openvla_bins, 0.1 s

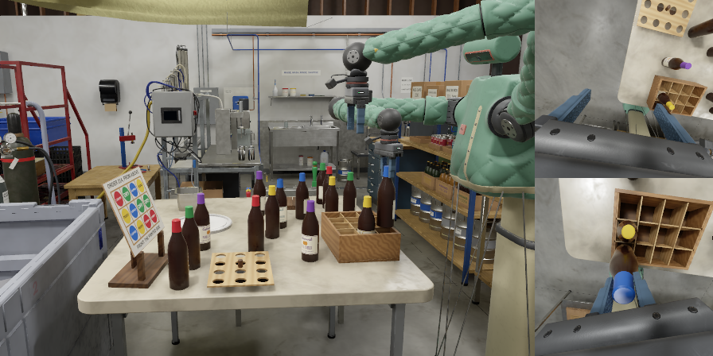R 464 -16 1692, 2 98 20, -42 -17 89, 33. L 269 -154 1343, 1 98 20, -4 -20 98, 110. Base. Camera 667, -1 -98 -20

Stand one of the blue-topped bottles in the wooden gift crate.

128 135 130 128 128 128 1 128 128 128 128 128 128 255 128 128 128
